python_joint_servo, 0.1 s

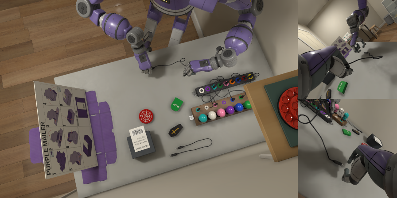R joints 56 34 -79 124 17 -66 42, 330 26 24, 0 1 -100, 70 71 0, 10, tips 18 29 106, 17 65 108, 6 43 74, -10 40 66. L joints -22 40 27 126 104 -53 -81, 300 245 100, 37 -30 -88, -38 81 -44, 0, tips 16 -36 124, 16 -56 125, 7 -45 63, -11 -43 56. Torso joints 467. Base. Camera 746 213 1181, -22 -9 -97, -40 92 1
right.servo_j([0.986, 0.598, -1.386, 2.168, 0.294, -1.154, 0.731])
right.gripper.move(0.010)
right.move_thumb(0.018, 0.029, 0.106)
right.move_index(0.017, 0.065, 0.108)
right.move_middle(0.006, 0.043, 0.074)
right.move_ring(-0.010, 0.040, 0.066)
left.servo_j([-0.385, 0.690, 0.466, 2.197, 1.811, -0.932, -1.420])
left.gripper.move(0.000)
left.move_thumb(0.016, -0.036, 0.124)
left.move_index(0.016, -0.056, 0.125)
left.move_middle(0.007, -0.045, 0.063)
left.move_ring(-0.011, -0.043, 0.056)
torso.move(0.467)
base.move(0.000, 0.000, 0.000)

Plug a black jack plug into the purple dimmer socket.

right.servo_j([0.986, 0.568, -1.408, 2.143, 0.289, -1.142, 0.702])
right.gripper.move(0.011)
right.move_index(0.018, 0.065, 0.107)
right.move_middle(0.006, 0.044, 0.074)
left.move_thumb(0.018, -0.053, 0.118)
left.move_index(0.019, -0.041, 0.119)
